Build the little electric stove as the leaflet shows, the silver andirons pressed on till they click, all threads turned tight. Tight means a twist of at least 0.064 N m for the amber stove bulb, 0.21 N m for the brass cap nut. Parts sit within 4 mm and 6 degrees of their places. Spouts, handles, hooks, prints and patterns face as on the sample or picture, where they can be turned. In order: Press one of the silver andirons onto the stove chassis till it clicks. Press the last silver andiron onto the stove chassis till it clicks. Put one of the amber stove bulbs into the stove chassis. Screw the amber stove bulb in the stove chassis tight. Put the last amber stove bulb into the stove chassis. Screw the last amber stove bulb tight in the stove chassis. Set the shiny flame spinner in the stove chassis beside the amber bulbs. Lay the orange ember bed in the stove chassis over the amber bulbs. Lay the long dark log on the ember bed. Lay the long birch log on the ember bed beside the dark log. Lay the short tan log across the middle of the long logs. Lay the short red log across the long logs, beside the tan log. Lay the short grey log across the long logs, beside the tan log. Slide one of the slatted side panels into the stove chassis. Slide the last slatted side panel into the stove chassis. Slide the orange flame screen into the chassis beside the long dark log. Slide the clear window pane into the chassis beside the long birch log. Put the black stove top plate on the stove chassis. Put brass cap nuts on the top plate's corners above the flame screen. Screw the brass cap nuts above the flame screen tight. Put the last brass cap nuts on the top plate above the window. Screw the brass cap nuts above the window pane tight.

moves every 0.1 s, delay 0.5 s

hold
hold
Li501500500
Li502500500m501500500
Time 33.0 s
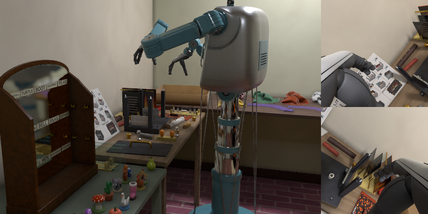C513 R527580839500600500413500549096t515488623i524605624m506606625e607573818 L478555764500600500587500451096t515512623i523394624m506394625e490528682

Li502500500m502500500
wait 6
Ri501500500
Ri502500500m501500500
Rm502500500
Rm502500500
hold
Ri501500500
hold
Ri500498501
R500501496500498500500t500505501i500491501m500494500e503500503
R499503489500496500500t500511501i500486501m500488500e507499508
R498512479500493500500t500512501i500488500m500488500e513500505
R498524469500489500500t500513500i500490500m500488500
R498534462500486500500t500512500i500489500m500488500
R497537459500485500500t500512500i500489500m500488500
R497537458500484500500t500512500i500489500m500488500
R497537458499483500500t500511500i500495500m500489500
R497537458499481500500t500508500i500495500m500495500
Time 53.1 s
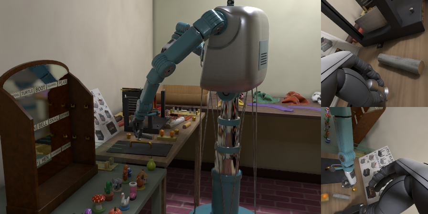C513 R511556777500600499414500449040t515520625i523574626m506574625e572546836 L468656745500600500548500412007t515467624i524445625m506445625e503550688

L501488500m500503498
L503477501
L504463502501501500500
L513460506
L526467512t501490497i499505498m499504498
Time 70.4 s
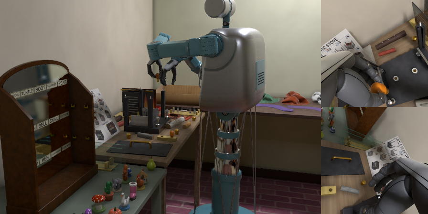C513 R511587777501600499414500449040t515520625i523574626m506574625e570575838 L494579809531595501595469502019t515470624i524437625m507436625e493536737

R499520500e496523502 L500520500e496526503
R500522500e497524501 L500522500e496528502
R500522500e497524502 L500522500e496527502
R500521500e496523502 L500521500e496526502
R500519500e495522502 L500520500e496526503
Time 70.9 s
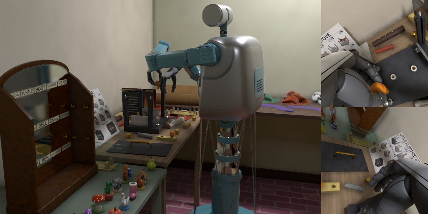C513 R511598777501600499414500449040t515520625i523574626m506574625e568587839 L494591809531595500595469502019t515470624i524437625m507436625e492550738

R500520500e496523501 L500521500e496527503
R500520500e496523501 L500520500e495525503
R500521500e496523502 L500520500e494523502
R500521500e495523502 L500520501e494522502
R500521500e495524502 L500521500e493522502
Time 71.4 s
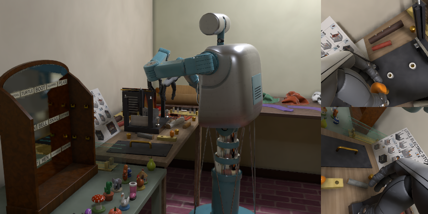C513 R511609777501600499414500449040t515520625i523574626m506574625e566599839 L494602809531595500595469502019t515470624i524437625m507436625e490564739

R500520500e494524501 L500520500e492520502
R500520500e494524501 L500520500e491519502
R500521500e494524502 L500521500e491519502
R500522500e494524502 L500522500e491519502
R500521500e494524502 L500521500e491519502
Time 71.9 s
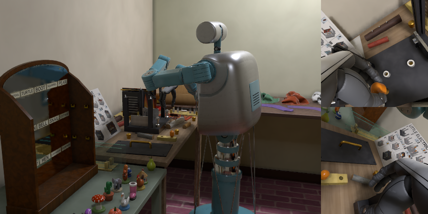C513 R511620777501600499414500449040t515520625i523574626m506574625e564611840 L494612809532595500595468502019t515470624i524437625m507436625e487577741

R500520500e493524501 L500520500e491518502
R500518500e492523500 L500517500e491517503
R500514499e490522500 L501514500500500500500e491516503
R500510499e492516500 L501510500e493511503
R500506500e496509501 L500506500e496506501
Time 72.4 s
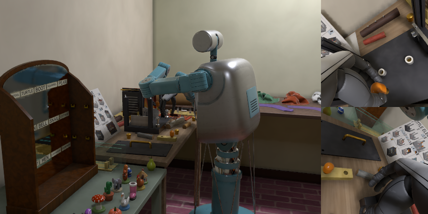C513 R511631777501600499414500449040t515520625i523574626m506574625e561624841 L494623809532595500595468502019t515470624i524437625m507436625e483587742

R501503500e499503501
R501501500 L501501500
L500501500500500501500
L500501500
hold
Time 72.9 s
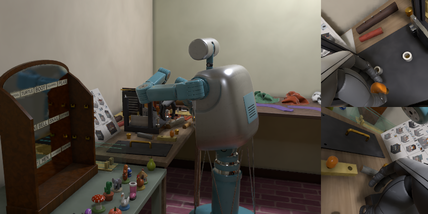C513 R511638777501600499414500449040t515520625i523574626m506574625e556635841 L494631809531595500595469502019t515470624i524437625m507436625e478595743

hold
Le497493498
Le495480497
Le494469495
Le495465495
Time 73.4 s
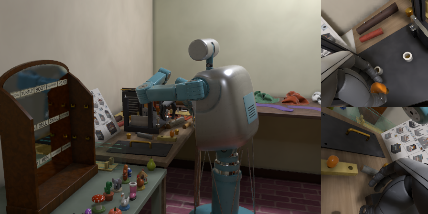C513 R511638777501600499414500449040t515520625i523574626m506574625e556635841 L494631809530595500595470502019t515470624i524437625m507436625e478595743

Le497464495
Le500464497
Le502468497
hold
hold
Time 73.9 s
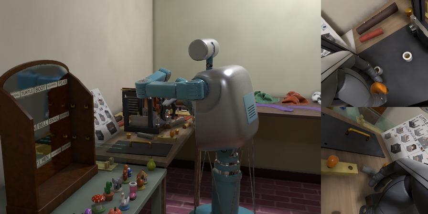C513 R511638777501600499414500449040t515520625i523574626m506574625e556636841 L494631809530595500595470502019t515470624i524437625m507436625e477588742

hold
hold
hold
L498495499
L494491498500498500500
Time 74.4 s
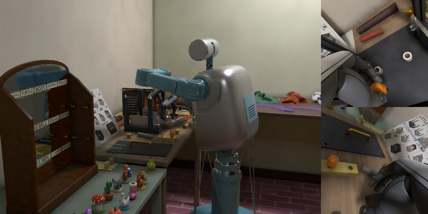C513 R511638777501600499414500449040t515520625i523574626m506574625e556635841 L494631809530595500595470502019t515470624i524437625m507436625e477573741

L483494496500494500500
L472501494500490501500e495498490
L465502497500488501500
L466498501500487502500
L476500503500490502500
L487505503500495501500
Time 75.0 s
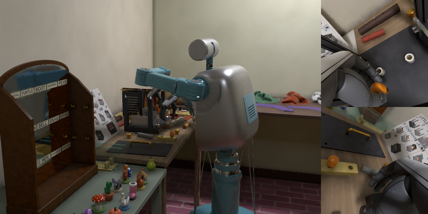C513 R511639777501600499414500449040t515520625i523574626m506574625e556636841 L492629808530595501595470504019t515470624i524437625m507436625e477572741

L494505501
L498502500
hold
hold
hold
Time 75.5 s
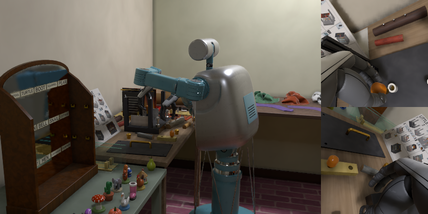C513 R511639777501600499414500449040t515520625i523574626m506574625e556635841 L478629808528596506593472522019t515470624i524437625m507436625e475572738

L500504500500500501500
L501508500500500502500
L501511500500500502500
L500512500500500503500
L500512500
L500512500500500502500
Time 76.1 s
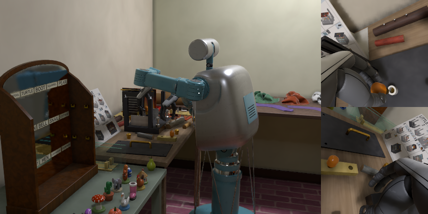C513 R511639777501600499414500449040t515520625i523574626m506574625e556635841 L477630808527596507593472522019t515470624i524437625m507436625e475573738

L500511501500500503500
L501510501
L501509500
L500509499
L499508500
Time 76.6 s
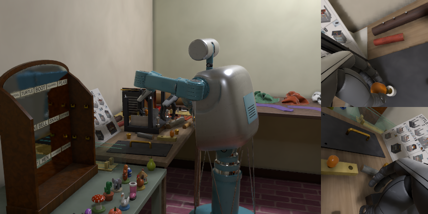C513 R511639777501600499414500449040t515520625i523574626m506574625e556635841 L477636808524597507594475522019t515470624i524437625m507436625e475575739

L500507500e500500500
L500504500
hold
hold
L501503500500510500500t502488497i499506498
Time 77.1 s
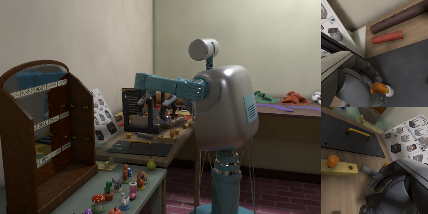C513 R511639777501600499414500449040t515520625i523574626m506574625e556635841 L477641808521597506595478522019t515470624i524437625m507436625e475578740

L500503501500523500500m500506498
L500502501500539499500
L501502502499551498500e489499477
L501502502499558498500
R500500500 L501502502499560499500t500488497
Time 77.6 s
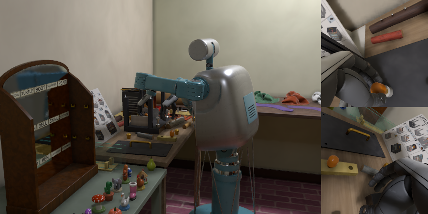C513 R511639777501600499414500449040t515520625i523574626m506574625e556636841 L476642808521598506595478521019t515470624i524437625m506436625e475578740

L502502501499560499500e493506482
L502502501499560499500
L502502500499560499500
L502502500499560499500
L502502499498559500500
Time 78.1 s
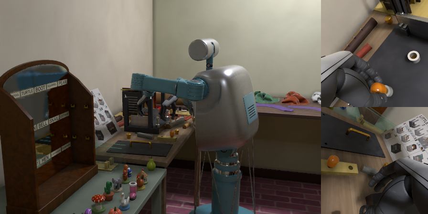C513 R511639777501600499414500449040t515520625i523574626m506574625e556636841 L477642808521597488581476447018t516470625i524437625m507437625e471577731

L502502499498559500500e505511515
L501502499498560500500
L501502498499560501500
L501502497499560501500
L500502497499560501500e514501527
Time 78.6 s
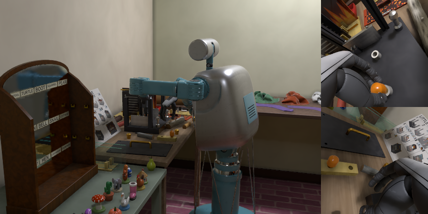C513 R511639777501600499414500449040t515520625i523574626m506574625e556636841 L477642809499597474493474404019t516471625i524437625m507437625e469582726

L500502497499560501500
L499501497500560502500
L498502497500559502500
L498502498500557502500e511495515
L498501499500547502500
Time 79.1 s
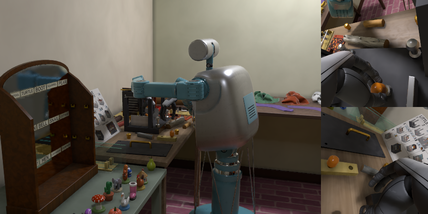C513 R511639777501600499414500449040t515520625i523574626m506574625e555636841 L477642808475596487413472459019t516471625i524437625m507437625e473588736

L498501499500532501500t500490497i500504499m500504499
L499501500500507500500t500497499i500501499m500501499
L500500501500484501500t500501500i500499500m500499500
L501500502501463501500t500501500m500499500e494501493
L501500503501450501500t500502500i500498500m500498500
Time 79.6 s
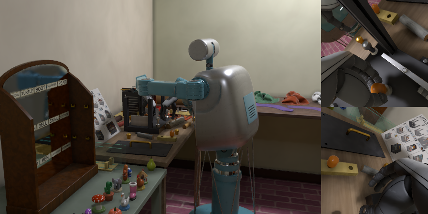C513 R511638777501600499414500449040t515520625i523574626m506574625e556636841 L477642808474595517420469552019t516471625i524437625m507437625e479587747

L500500504500443500500t500502500i500497500m500498500
L500500504500441499500t500504500i500495500m500496500e489500482
L499500503500441500500i499494501e488497479
L499500502500441500500t500502500i500497501
L498500502500441500500
